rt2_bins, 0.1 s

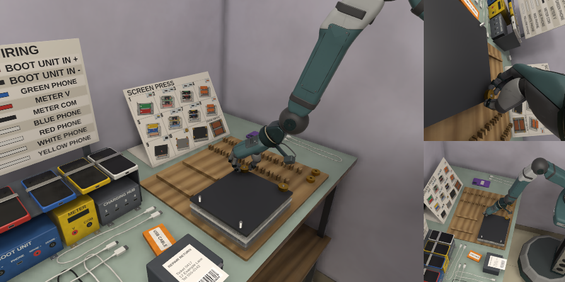R 591 182 85, 30 -27 -91, 67 74 0, 20, tips 14 27 124, 23 63 125, 6 62 125. Base. Camera 82 735 563, 68 -57 -46, -63 -77 1

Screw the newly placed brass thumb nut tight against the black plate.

0 128 128 128 135 135 117 240 128 128 128 128 128 128 128 128 128 128 128 128
